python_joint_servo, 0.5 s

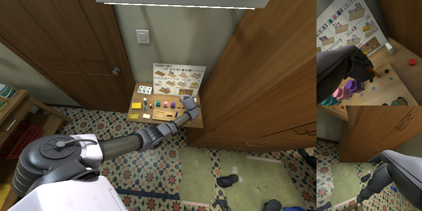R joints -41 21 129 5 -50 17, 270 -330 83, 0 0 -100, 100 0 0, 96, tips 15 -12 123, 26 105 124, 5 106 125, -16 106 122, -40 102 103. L joints 39 -12 43 -40 -57 59, 682 208 104, 3 -1 -100, -78 -62 -2, 9, tips 15 -34 125, 21 -58 126, 5 -58 125, -12 -43 56, -28 -40 50. Torso joints 539. Base. Head 45 60. Camera 207 47 856, 35 36 -87, 71 -70 0
right.servo_j([-0.720, 0.364, 2.246, 0.096, -0.869, 0.296])
right.gripper.move(0.096)
right.move_thumb(0.015, -0.012, 0.123)
right.move_index(0.026, 0.105, 0.124)
right.move_middle(0.005, 0.106, 0.125)
right.move_ring(-0.016, 0.106, 0.122)
right.move_little(-0.040, 0.102, 0.103)
left.servo_j([0.674, -0.201, 0.746, -0.700, -0.999, 1.030])
left.gripper.move(0.009)
left.move_thumb(0.015, -0.034, 0.125)
left.move_index(0.021, -0.058, 0.126)
left.move_middle(0.005, -0.058, 0.125)
left.move_ring(-0.012, -0.043, 0.056)
left.move_little(-0.028, -0.040, 0.050)
torso.move(0.539)
base.move(0.000, 0.000, 0.000)
head.move(0.790, 1.045)

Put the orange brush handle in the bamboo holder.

left.servo_j([0.673, -0.201, 0.742, -0.701, -0.997, 1.033])
left.gripper.move(0.019)
left.move_thumb(0.015, -0.028, 0.125)
left.move_index(0.023, -0.064, 0.126)
left.move_middle(0.005, -0.064, 0.125)
left.move_little(-0.027, -0.040, 0.051)
